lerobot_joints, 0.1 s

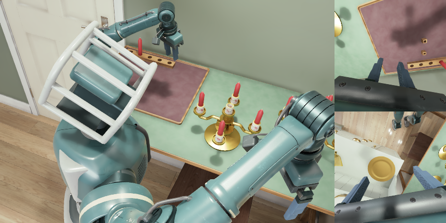R joints -13 145 42 74 -39 115 -157, 372 -305 473, 0 0 -100, 0 100 0, 110. L joints 122 94 -93 108 91 -109 42, 343 500 225, 17 7 -98, -48 88 -2, 36. Torso joints 467. Base. Camera 58 -603 1040, 17 68 -71, 98 -20 4
{"right_j1.pos": -12.9, "right_j2.pos": 144.6, "right_j3.pos": 41.6, "right_j4.pos": 73.8, "right_j5.pos": -38.9, "right_j6.pos": 114.9, "right_j7.pos": -156.8, "right_grip.pos": 100, "left_j1.pos": 121.6, "left_j2.pos": 94.2, "left_j3.pos": -92.9, "left_j4.pos": 108.3, "left_j5.pos": 90.6, "left_j6.pos": -109.4, "left_j7.pos": 42.4, "left_grip.pos": 33, "t1.pos": 466.9, "forward.pos": 0.0, "left.pos": 0.0, "turn_left.pos": 0.0}

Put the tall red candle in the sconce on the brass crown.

{"right_j1.pos": -12.9, "right_j2.pos": 144.6, "right_j3.pos": 41.6, "right_j4.pos": 73.8, "right_j5.pos": -39.0, "right_j6.pos": 114.9, "right_j7.pos": -156.8, "right_grip.pos": 100, "left_j1.pos": 119.8, "left_j2.pos": 98.3, "left_j3.pos": -91.6, "left_j4.pos": 102.5, "left_j5.pos": 86.5, "left_j6.pos": -108.9, "left_j7.pos": 31.5, "left_grip.pos": 33, "t1.pos": 466.9, "forward.pos": 0.0, "left.pos": 0.0, "turn_left.pos": 0.0}
